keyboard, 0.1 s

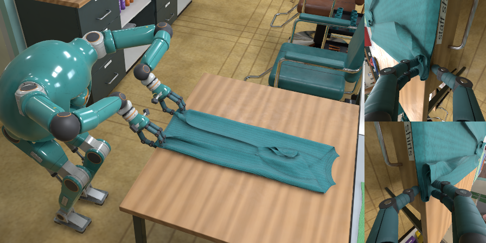R -91 1093 1173, 66 71 -25, 66 -71 -25, 23, tips 0 -20 146, 12 20 147, -12 20 147. L -10 1093 1379, 67 70 -25, -66 71 25, 24, tips 0 21 146, 12 -19 147, -12 -20 147. Base. Camera 1211, 0 64 77, 100 -1 0

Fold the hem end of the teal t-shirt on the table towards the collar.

R> a1 w1 x10 thumb 0 3 0 index 0 -2 0 middle 0 -2 0 L> r1 x19 thumb 0 -2 0 index 0 2 0 middle 0 2 0
